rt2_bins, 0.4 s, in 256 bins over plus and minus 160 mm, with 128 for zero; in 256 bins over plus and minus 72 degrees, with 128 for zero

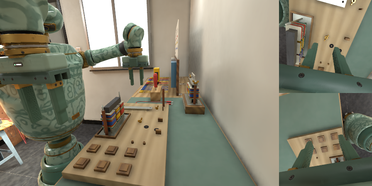R 420 -366 236, 0 0 -100, -100 -1 0, 57. L 504 32 214, 0 -1 -100, 100 1 0, 35. Base. Camera 665 -562 348, -24 93 -29, 97 23 -7

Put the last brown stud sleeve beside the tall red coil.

0 128 128 128 128 128 128 123 173 198 119 128 128 128 168 128 128 128
